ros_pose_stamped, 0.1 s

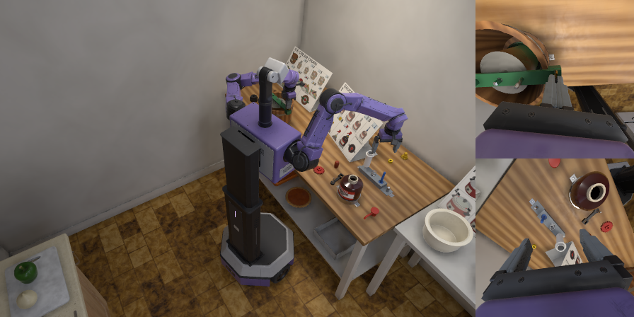R 470 -421 1095, 0 0 -100, -76 64 0, 94. L 464 222 1007, 0 0 -100, -43 -91 0, 3. Base. Camera -828 -895 2335, 42 54 -73, 76 -65 -4
right_pose: {position: {x: 0.4700, y: -0.4205, z: 1.0950}, orientation: {x: -0.422, y: 0.907, z: -0.001, w: 0.002}}
right_gripper: {position: 0.0940}
left_pose: {position: {x: 0.4642, y: 0.2215, z: 1.0066}, orientation: {x: 0.976, y: -0.218, z: -0.002, w: 0.000}}
left_gripper: {position: 0.0031}
base: {forward: 0.0000, left: 0.0000, turn_left: 0.000}

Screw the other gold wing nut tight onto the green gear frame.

right_pose: {position: {x: 0.4701, y: -0.4204, z: 1.0947}, orientation: {x: -0.422, y: 0.907, z: -0.001, w: 0.002}}
left_pose: {position: {x: 0.4656, y: 0.2223, z: 1.0075}, orientation: {x: 0.863, y: -0.505, z: -0.002, w: 0.000}}
left_gripper: {position: 0.0000}
